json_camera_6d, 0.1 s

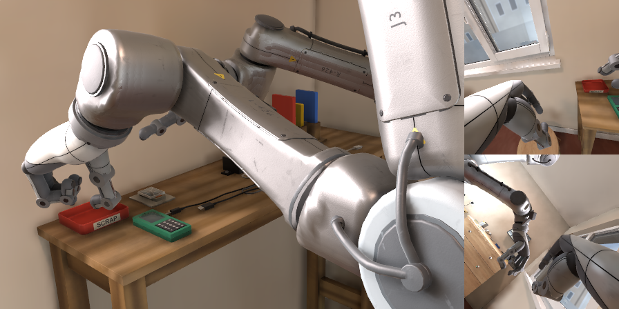R -128 -47 769, -68 68 -26, -27 -57 -77, 15, tips 15 29 134, 17 73 136, 7 47 81, -11 44 71. L -186 62 679, 7 78 62, 97 8 -22, 9, tips 17 -32 122, 18 -69 124, 7 -47 80, -11 -44 71. Base. Camera 449, -4 -95 -31
{"right": {"position": [-0.128, -0.047, 0.769], "rotation": [0.679, 0.457, -0.575, -0.271, -0.572, -0.774], "gripper": 0.015, "thumb": [0.015, 0.029, 0.134], "index": [0.017, 0.073, 0.136], "middle": [0.007, 0.047, 0.081], "ring": [-0.011, 0.044, 0.071]}, "left": {"position": [-0.186, 0.062, 0.679], "rotation": [0.220, -0.620, 0.753, 0.973, 0.083, -0.216], "gripper": 0.009, "thumb": [0.017, -0.032, 0.122], "index": [0.018, -0.069, 0.124], "middle": [0.007, -0.047, 0.080], "ring": [-0.011, -0.044, 0.071]}, "base": [0.000, 0.000, 0.000]}

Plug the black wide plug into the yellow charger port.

{"right": {"position": [-0.128, -0.047, 0.769], "rotation": [0.678, 0.458, -0.575, -0.270, -0.572, -0.774], "gripper": 0.015, "thumb": [0.015, 0.029, 0.134], "index": [0.016, 0.072, 0.136], "middle": [0.007, 0.047, 0.081], "ring": [-0.011, 0.044, 0.071]}, "left": {"position": [-0.186, 0.062, 0.680], "rotation": [0.220, -0.620, 0.753, 0.973, 0.084, -0.215], "gripper": 0.009, "thumb": [0.017, -0.032, 0.122], "index": [0.018, -0.069, 0.124], "middle": [0.006, -0.047, 0.081], "ring": [-0.011, -0.044, 0.071]}, "base": [0.009, -0.006, -0.101]}
